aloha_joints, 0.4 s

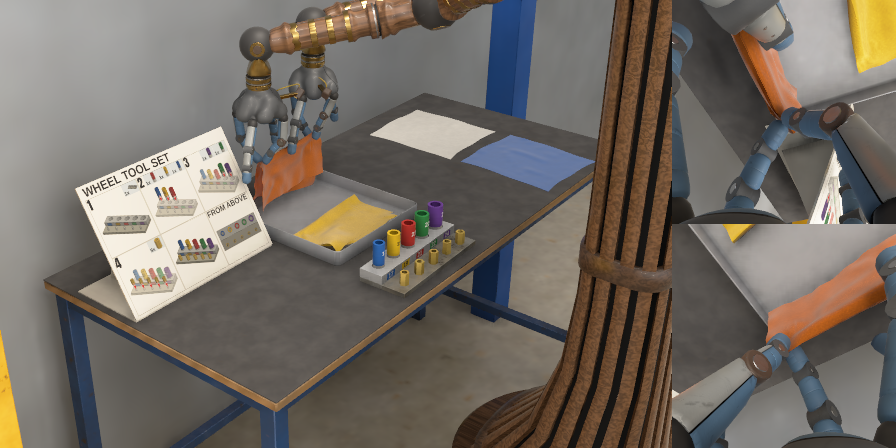R joints 1 63 -82 55 63 -80 42, 756 97 166, 0 0 -100, 98 21 0, 0, tips 0 -4 181, 116 0 177, 0 14 182, -116 0 177. L joints -35 64 94 76 -65 -80 -18, 757 292 164, 0 0 -100, -90 -43 0, 0, tips 0 10 177, 116 0 177, 0 -8 177, -116 0 177. Torso joints 602. Base. Camera -778 1902 1166, 56 -69 -47, -78 -63 0
[-0.619, 1.115, 1.646, 1.319, -1.139, -1.390, -0.314, 0.00, 0.000, 0.010, 0.177, 0.116, 0.000, 0.177, 0.000, -0.008, 0.177, -0.116, 0.000, 0.177, 0.021, 1.093, -1.431, 0.956, 1.093, -1.403, 0.728, 0.00, 0.000, -0.004, 0.181, 0.116, 0.000, 0.177, 0.000, 0.014, 0.182, -0.116, 0.000, 0.177, 0.602, 0.000, 0.000, 0.000]

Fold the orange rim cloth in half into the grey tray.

[-0.624, 1.093, 1.662, 1.309, -1.120, -1.363, -0.276, 0.00, 0.000, -0.011, 0.163, 0.116, 0.000, 0.177, 0.000, 0.022, 0.153, -0.116, 0.000, 0.177, 0.019, 1.071, -1.434, 0.939, 1.077, -1.382, 0.721, 0.00, 0.000, 0.026, 0.161, 0.116, 0.000, 0.177, 0.000, -0.029, 0.150, -0.116, 0.000, 0.176, 0.602, 0.000, 0.000, 0.000]
